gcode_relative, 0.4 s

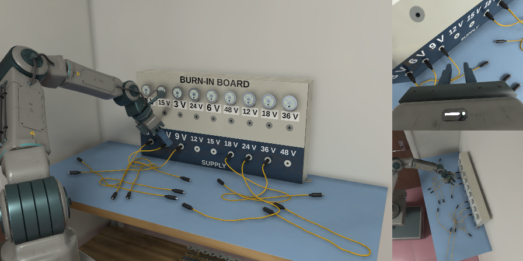R 656 241 114, 54 -22 -81, -38 -93 0, 29. Base. Camera -253 -696 545, 72 63 -29, 66 -75 -2

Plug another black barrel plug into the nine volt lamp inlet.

G91 G1 X-18.4 Y-42.8 Z-14.2 A-0.3 B0.0 C-22.6 S29.0
